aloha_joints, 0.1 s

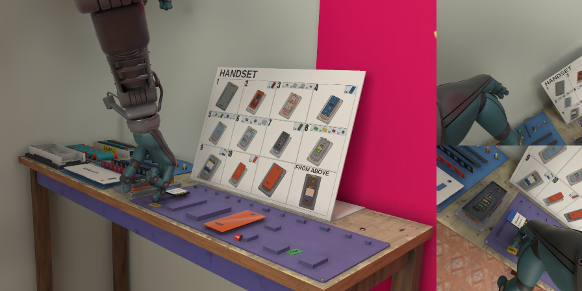R joints -36 54 -31 127 3 -60 58, 162 -242 29, -39 0 -92, 92 0 -39, 41, tips 15 9 117, 15 85 118, 6 44 74, -10 41 66. L joints 102 20 -88 134 68 -101 112, 340 -21 445, 0 0 -100, -100 0 0, 96, tips 15 12 123, 21 -106 124, 4 -106 125, -13 -107 122. Torso joints 562. Base. Camera -343 -997 296, 68 71 -18, 73 -69 2
[1.773, 0.341, -1.544, 2.331, 1.179, -1.765, 1.946, 1.00, 0.015, 0.012, 0.123, 0.021, -0.106, 0.124, 0.004, -0.106, 0.125, -0.013, -0.107, 0.122, -0.621, 0.935, -0.548, 2.216, 0.056, -1.041, 1.016, 0.42, 0.015, 0.009, 0.117, 0.015, 0.085, 0.118, 0.006, 0.044, 0.074, -0.010, 0.041, 0.066, 0.562, 0.000, 0.000, 0.000]

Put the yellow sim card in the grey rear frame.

[1.773, 0.340, -1.544, 2.331, 1.180, -1.765, 1.947, 1.00, 0.015, 0.012, 0.123, 0.021, -0.106, 0.124, 0.004, -0.106, 0.125, -0.013, -0.107, 0.122, -0.702, 0.951, -0.512, 2.233, -0.078, -0.967, 1.088, 0.43, 0.015, 0.009, 0.117, 0.014, 0.086, 0.118, 0.006, 0.044, 0.074, -0.010, 0.040, 0.065, 0.562, 0.000, 0.000, 0.000]
